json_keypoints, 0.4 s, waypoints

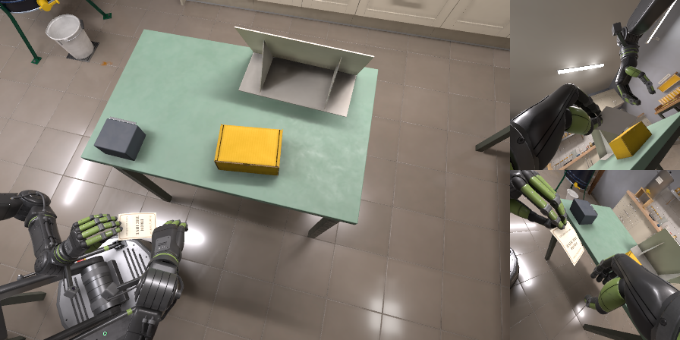R 546 -140 156, 0 0 -100, 26 97 0, 36, tips 15 21 124, 21 72 125, 4 72 125, -12 73 122, -27 75 109. L 431 -28 164, 97 0 -25, -25 8 -97, 0, tips 15 -39 124, 21 -52 126, 4 -50 126, -13 -47 122, -27 -49 109. Base. Camera 733 -318 909, 13 31 -94, 87 -49 -4
{"right": {"points": [546.4, -140.9, 276.4, 538.8, -167.4, 156.4, 553.1, -113.4, 156.5], "thumb": [15.0, 21.3, 124.0], "index": [21.1, 72.3, 125.2], "middle": [3.9, 71.9, 125.2], "ring": [-12.1, 72.6, 121.8], "little": [-27.2, 75.2, 109.2]}, "left": {"points": [314.4, -28.5, 193.6, 428.2, -27.3, 154.2, 433.1, -28.8, 173.5], "thumb": [15.4, -39.0, 124.1], "index": [21.0, -51.7, 125.6], "middle": [4.3, -50.3, 126.1], "ring": [-12.9, -47.0, 122.0], "little": [-27.3, -48.8, 109.0]}, "base": [0.0, 0.0, 0.000]}

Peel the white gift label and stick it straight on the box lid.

{"right": {"points": [546.4, -141.0, 276.4, 538.6, -167.7, 156.4, 553.0, -113.5, 156.5], "thumb": [15.1, 21.0, 124.0], "index": [21.1, 72.7, 125.3], "middle": [3.8, 71.8, 125.6], "ring": [-12.1, 72.5, 121.9], "little": [-27.2, 75.9, 108.9]}, "left": {"points": [314.5, -28.6, 193.6, 428.2, -27.5, 154.0, 433.2, -29.0, 173.3], "thumb": [15.2, -43.9, 122.7], "index": [20.7, -49.7, 124.9], "middle": [4.3, -47.3, 124.1], "little": [-27.3, -49.2, 109.0]}, "base": [57.8, -115.7, 0.185]}
